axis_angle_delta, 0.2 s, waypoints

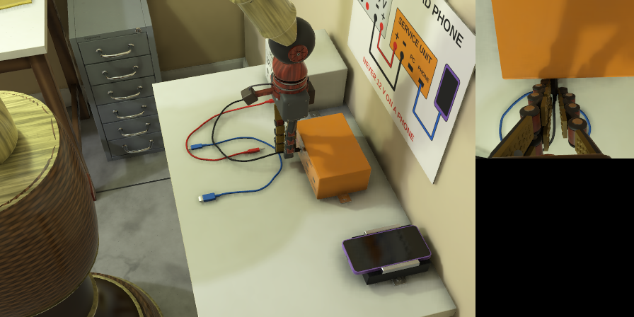R 615 -79 49, 0 0 -100, -11 -99 0, 8. Camera 263 -816 921, 21 64 -74, 94 -35 -3

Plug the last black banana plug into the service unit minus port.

position: 1.4 -0.2 0.5; rotation: -0.19 -0.98 -0.01 1.8; gripper: 0.0
